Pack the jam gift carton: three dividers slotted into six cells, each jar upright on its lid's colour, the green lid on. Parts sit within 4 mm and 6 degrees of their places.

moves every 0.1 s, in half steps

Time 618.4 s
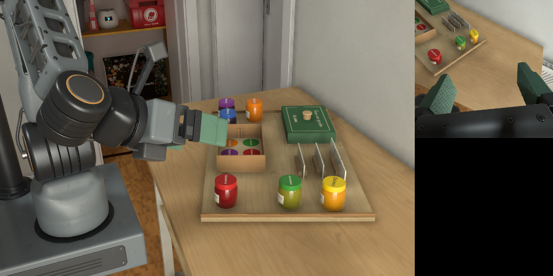C528 R498578399575546547565461434094e425521445

hold
R500504500
R500518500e500518500
R500534500e500536500
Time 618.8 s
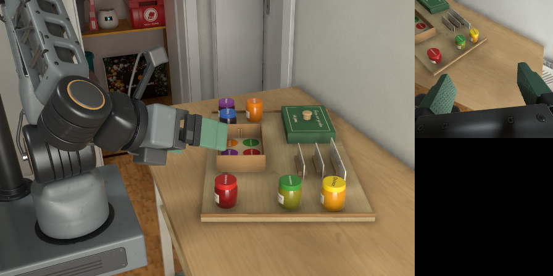C528 R498581399575546547565461434094e425522445

R500548500e500546500
R500552500e501544496
R500550500e502542498
R500546500e500542498
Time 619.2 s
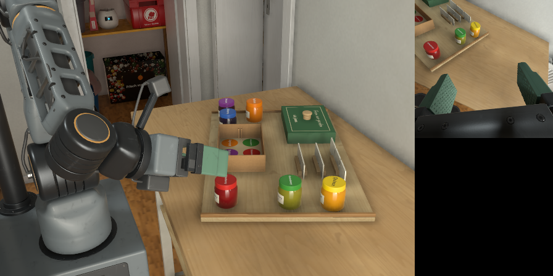C528 R498591399575546547565461434094e426531444

R500542500e500542500
R500536500e498542502
R500522500e497540507
R500508500
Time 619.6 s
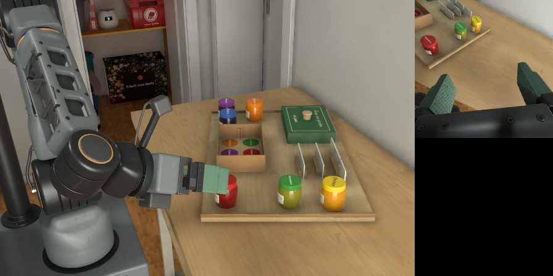C528 R498598399575546547565461434094e425540445

hold
hold
hold
hold
R518498499501496504460
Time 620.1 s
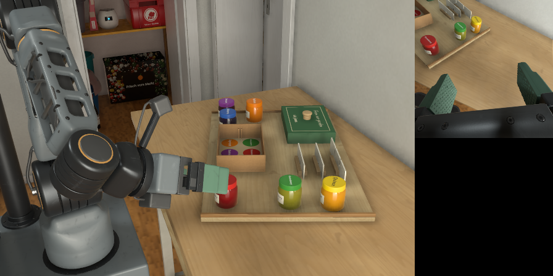C528 R498598399575546547565461434094e425541445

R538494500501490508460
R563492502502482512460
R582490505503478516500
R596492515503478516460
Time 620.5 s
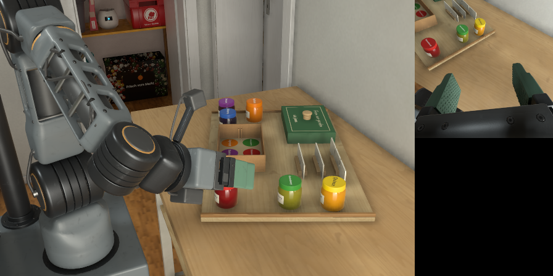C528 R510596400565552556575468442076e430540435

R601494524501480516460
R601496535498480514460
R600498543498480512466
R595502552498482512500
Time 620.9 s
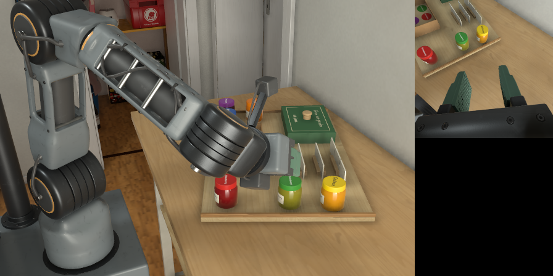C528 R532596407549558564586477455040e443542425

R590504558498484511500
R585508563495486509500
R582510570495486509500
R579512577495486509500
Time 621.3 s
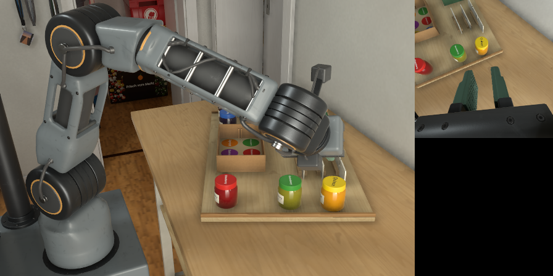C528 R550597420537564568592483466024e457546422

R573516579497488509500
R566520585497488509500
R561522588497488507500
R555524590495490507500
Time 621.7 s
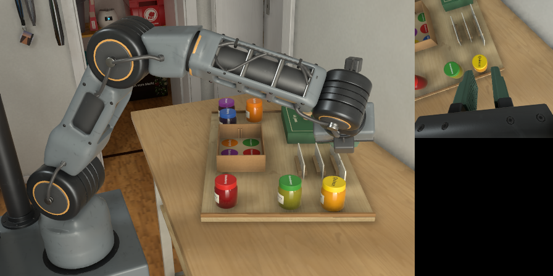C528 R565601438526568569596489475024e471552425

R549526593495490507500
R543530594497490507500
R539534595497490507500
R534536598497492505500
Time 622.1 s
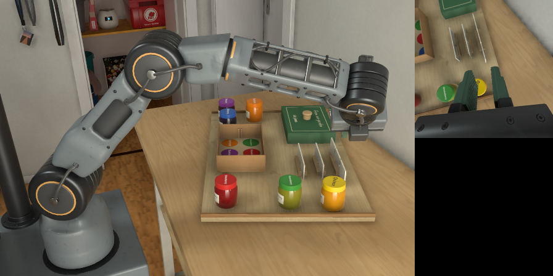C528 R574608458516571568598493483024e482560431

R528536599495492505500
R520538600495492507500
R516540599497492507500
R510542598497492505500
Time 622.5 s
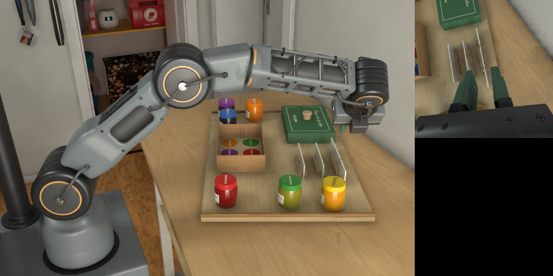C528 R579616480509574566599498490024e490569440

R506540590497492505500
R501532573
R500522553498496502500
R498510527
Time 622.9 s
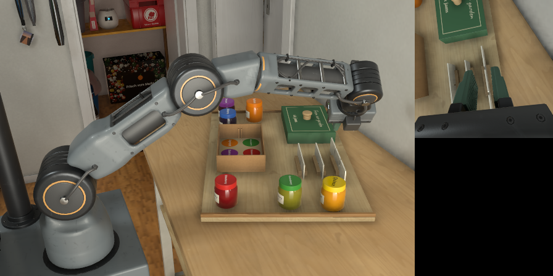C528 R579623496504576565600500494024e495576448

hold
R500500500
hold
R500502500
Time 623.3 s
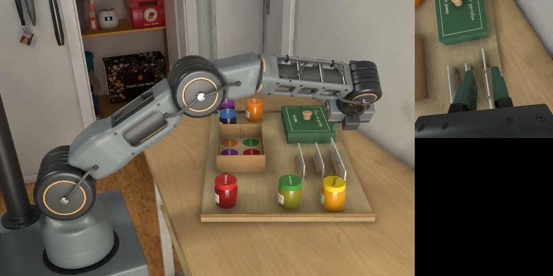C528 R580624497503576565600500495024e495576448

R500512498
R498524498
R498542500
R496554501
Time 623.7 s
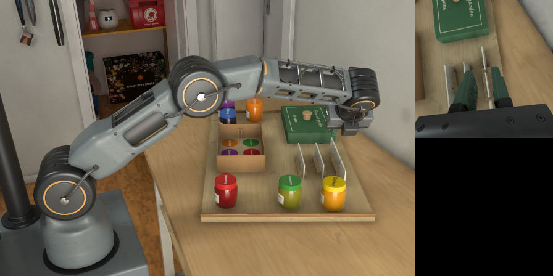C528 R579629497504576565600500494024e495577448

R498556500
R500550500
R500544500
R500538500500500500490
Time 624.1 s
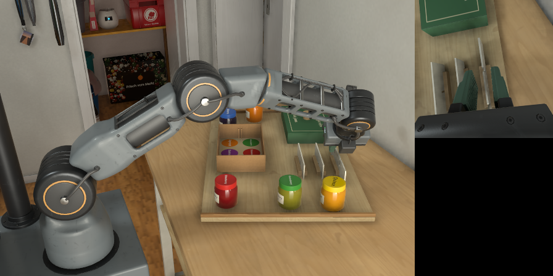C528 R579640497503576565600500495024e497579448

R500528500
R500520500
hold
hold
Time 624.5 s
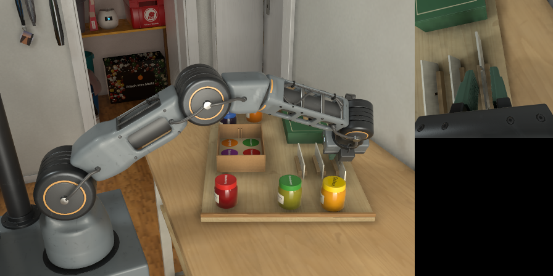C528 R579644497503576565600500495017e498581449

hold
R500500500500500500486
hold
hold
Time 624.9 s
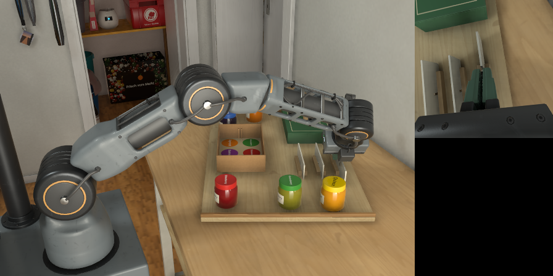C528 R579644497503576565600500495002e498581449

hold
hold
hold
R500486500
R500468500
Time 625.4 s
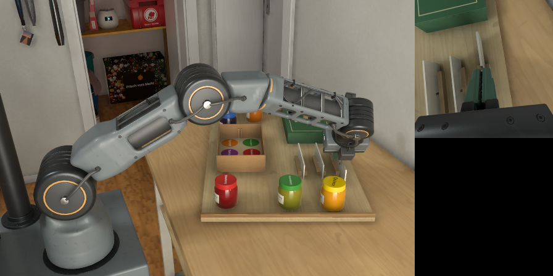C528 R579643497503576565600500495002e497580449

R496448501500500498500
R486438504501500496500
R463440512501502494500
R442448519503504491500
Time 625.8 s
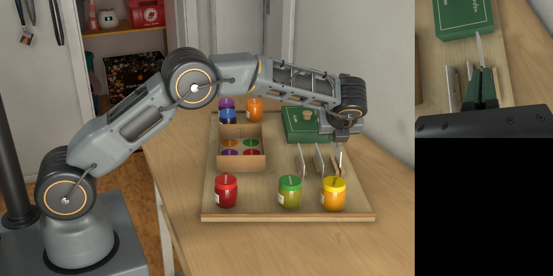C528 R574630499507575565600497493002e492572448

R427462526501504492500
R419480527499504492500
R410492533498504490500
R404498534498502488500
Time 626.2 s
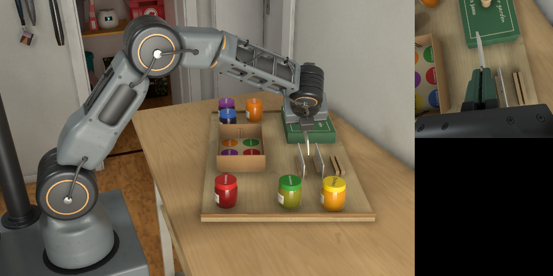C528 R556626505515575565599489490002e476556449

R400502534498500486500
R400502532496500486500
R400500532494498485500
R400500534493496483500
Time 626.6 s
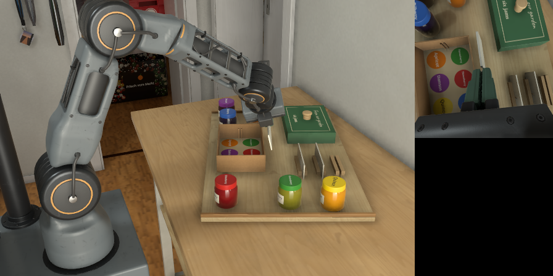C528 R534626512523575562597477492002e459547449

R404502534495496481500
R412506530495494483500
R440514520496494488500
R467522511497496494500
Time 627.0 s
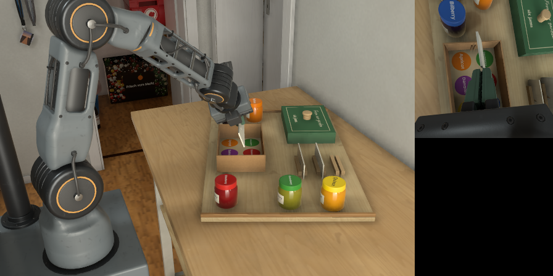C528 R519628517529574561594466496002e447543447

R488518504
R496508501
R500500500
hold
hold
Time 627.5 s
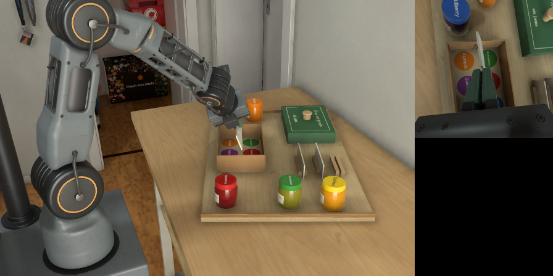C528 R518630518529574561594466497002e447543447

R500502500
R500506498
R500510498
R500512500
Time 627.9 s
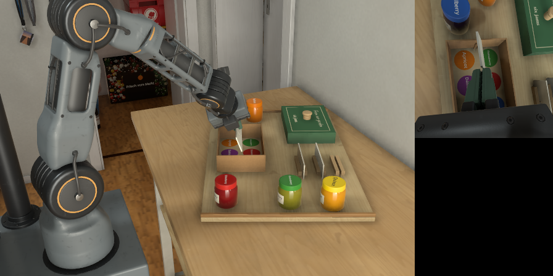C528 R517631517529574561594466496002e447543448

R500512502
R499510504
R498512502504500499500
R500514500508500499500
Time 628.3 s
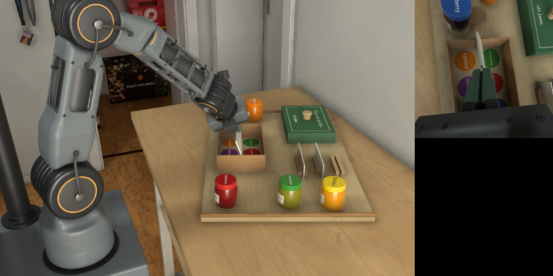C528 R517634518529573562594466496002e449543449

R502512498
R502508498
R500504498
R500504500500500502500
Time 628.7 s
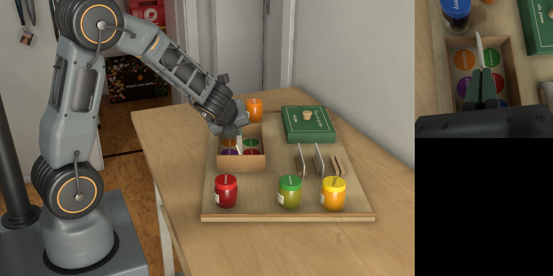C528 R517636517530572563594466495002e450544449

R498502500501500506500
R498504500502500514500
R502504502502500526500
R508504501502500536500
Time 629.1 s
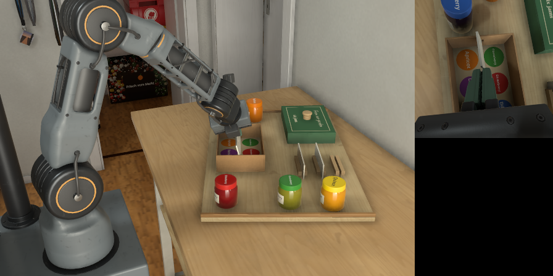C528 R518636518520574564598478495002e452544450

R512504498502500540500
R510504496502500538500
R508504499500500524500
hold
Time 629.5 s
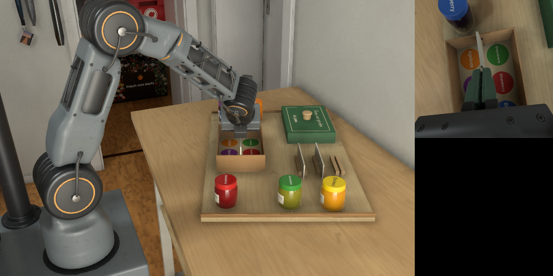C528 R520637517503577564600500495002e459547452

hold
hold
R500506500
R500514500
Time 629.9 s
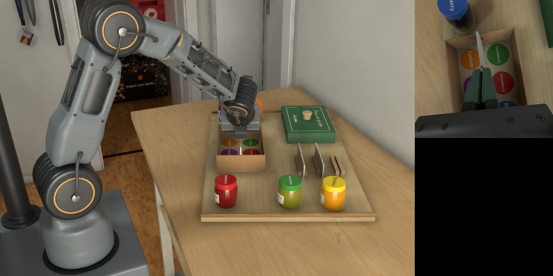C528 R519638517503577564600500495002e459547452

R500522500
R500526500
R500522500
R500516500
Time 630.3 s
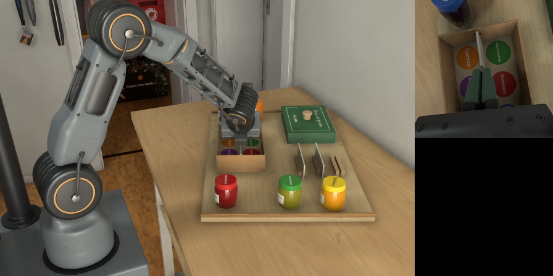C528 R519642517503577564600500495002e461549453

R500508500
hold
R500502500
hold
R500502500500500500512
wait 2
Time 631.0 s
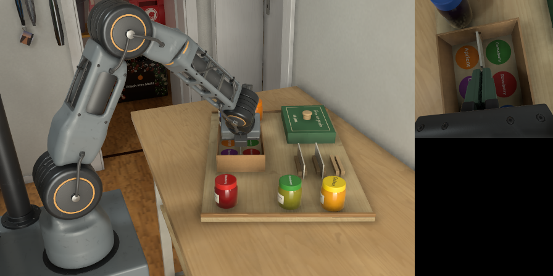C528 R519643517503576564600500495002e462549454

hold
hold
hold
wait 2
R500484500500500500510
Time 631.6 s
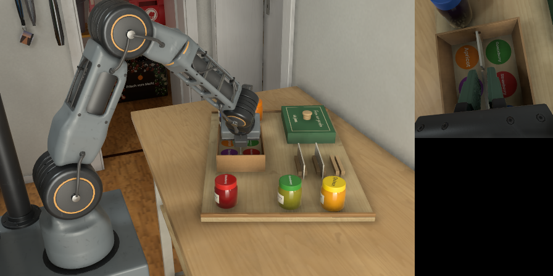C528 R519643517503576564600500495014e462549454

R502466500
R508444497503500495500
R519430493505502491500
R542426485505502491500
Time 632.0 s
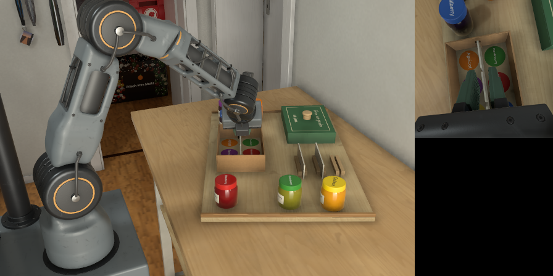C528 R521633517506575566600497494022e457546450

R565436475505502493500
R584458468501500496500
R592480465498500498500
R596500464494500503500
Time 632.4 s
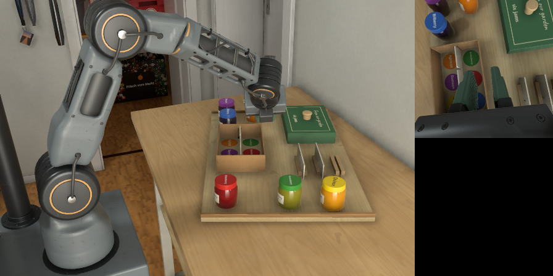C528 R538623511509574567600494494024e463548449

R593512463495500505500
R580532469493500507500
R561546476493500507500
R534546486495500507500
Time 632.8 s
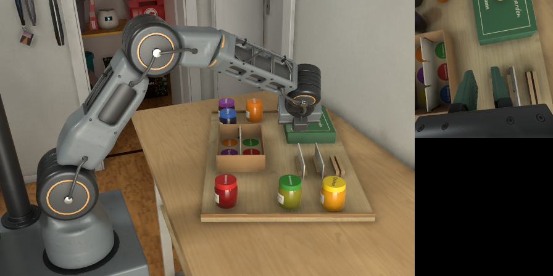C528 R555629504505578563600499494024e477557450

R515536494
R502520500
hold
hold
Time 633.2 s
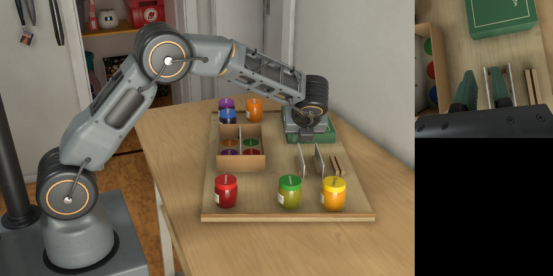C528 R557634504503578562600500494024e480560450

hold
R500514500
R500530500
R500540500
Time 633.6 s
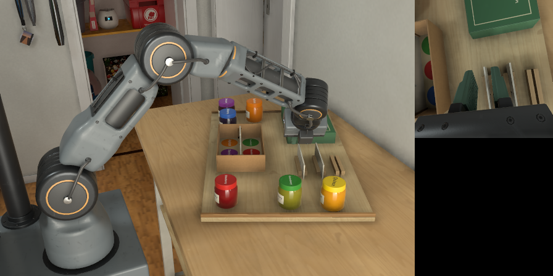C528 R556637504503578562600500494024e481561451

R500540502500500500490
R500532500
R500524500
R500512500
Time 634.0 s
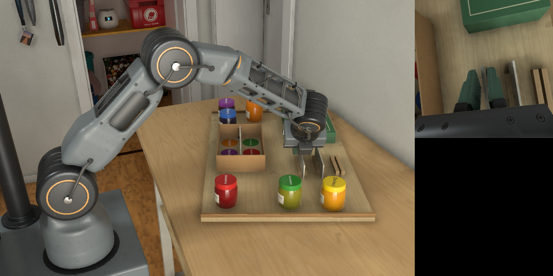C528 R556644504503578562600500494014e484563451

hold
hold
R500498500500500500486
hold
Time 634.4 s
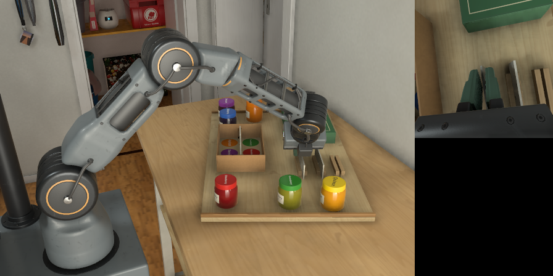C528 R556644504503578562600500494005e484563451

hold
hold
hold
hold
R500484500
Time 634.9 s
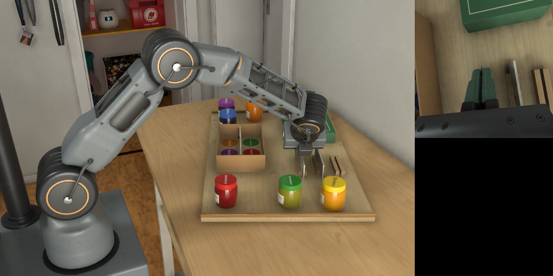C528 R556644504503578562600500494002e484563451

R500466500
R498444500501504496500
R496432501505508491500
R490432502511518490500
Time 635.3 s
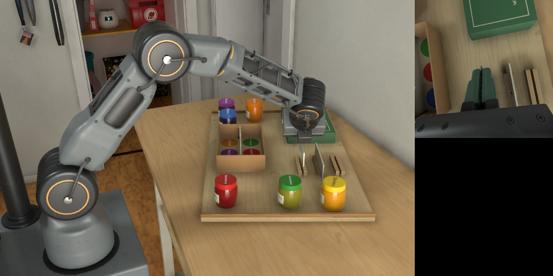C528 R556636504506578563600498492002e479559450

R486442504515528492500
R485458506515534492500
R483474505513536494500
R482488503512536498500
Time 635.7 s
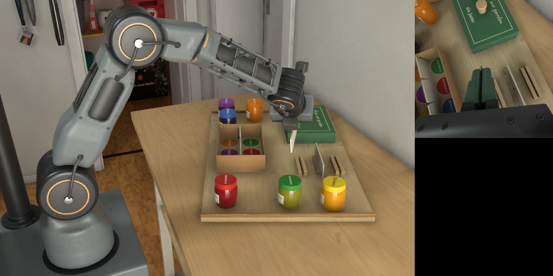C528 R553625505525570567596493471002e467551448

R480494503510536500500
R481498505508536501500
R480500503506538499500
R478500503506538501500
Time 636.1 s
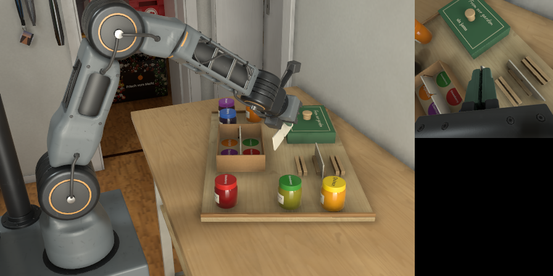C528 R549624505545565561582496443002e459547447

R476498504506538501500
R476500502504538501500
R478500500502538502500
R476502500501538504500
